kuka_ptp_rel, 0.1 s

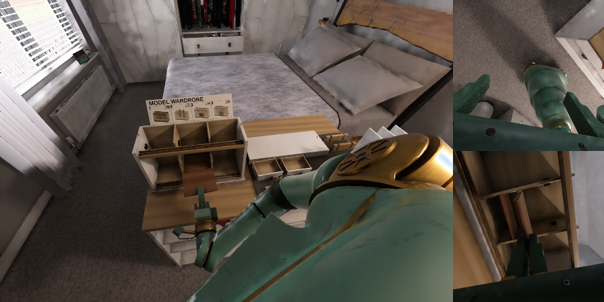R joints 28 26 -91 88 -2 -138 78, 405 -215 913, 85 -52 0, 0 0 100, 5. L joints 92 61 -85 120 129 -114 97, 390 270 1133, 0 0 -100, 0 -100 0, 110. Torso joints 443. Base. Head -43 46. Camera 94 -54 1481, 51 -47 -72, -68 -73 0

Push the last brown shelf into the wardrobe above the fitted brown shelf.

R: PTP_REL {A1 1.07, A2 0.00, A3 -0.25, A4 -1.10, A5 0.02, A6 1.63, A7 -0.39}
R: GRIP(0.0)
L: PTP_REL {A1 -0.02, A2 0.06, A3 0.02, A4 0.03, A5 -0.01, A6 0.01, A7 -0.04}
